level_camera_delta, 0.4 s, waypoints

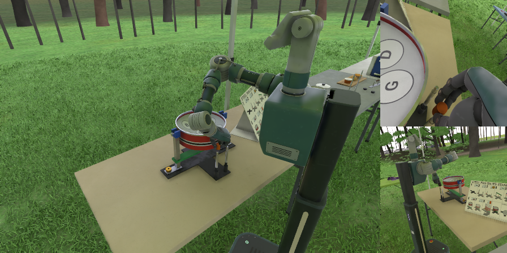R 121 624 857, -3 97 23, 95 -4 31, 11, tips 14 33 124, 23 59 125, 6 59 125, -10 42 56, -22 42 51. Base. Camera 822, -1 52 85, 100 1 0

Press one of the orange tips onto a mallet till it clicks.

R498505496500501500489t502520493i499491497m500491495r500500500l501498502 B500500500
